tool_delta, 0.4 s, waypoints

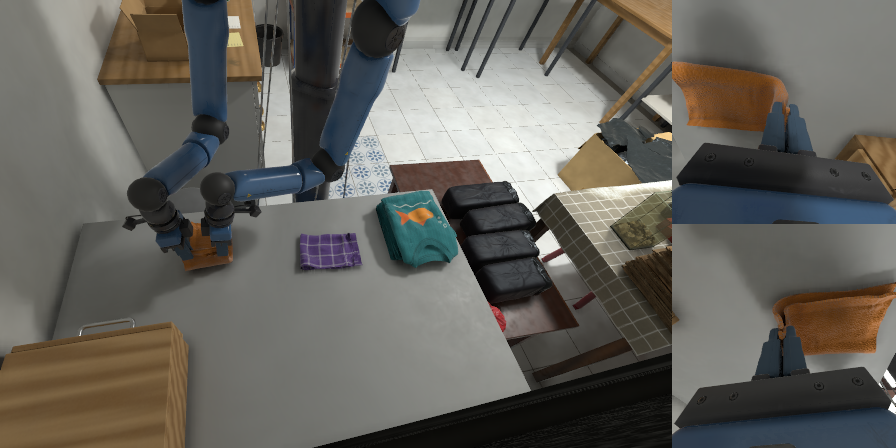R -323 812 463, 14 99 -7, -21 10 97, 8. L -232 811 480, -10 99 -13, 24 -10 -97, 8. Base. Camera 900, 8 81 59, 99 -10 0

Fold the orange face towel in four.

R500507497503500500498 L500492497498500500498 B500500500
